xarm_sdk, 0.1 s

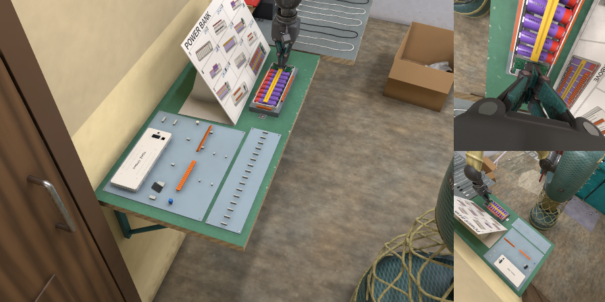R 596 -544 59, 0 0 -100, 96 -28 0, 0. Camera 650 665 926, 8 -67 -74, -100 -9 -3
arm.set_servo_cartesian([596.0, -543.5, 59.2, -179.8, 0.3, 74.0])
arm.set_gripper_position(0)

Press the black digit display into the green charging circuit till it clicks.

arm.set_servo_cartesian([596.1, -544.0, 51.7, -179.8, 0.4, 74.0])
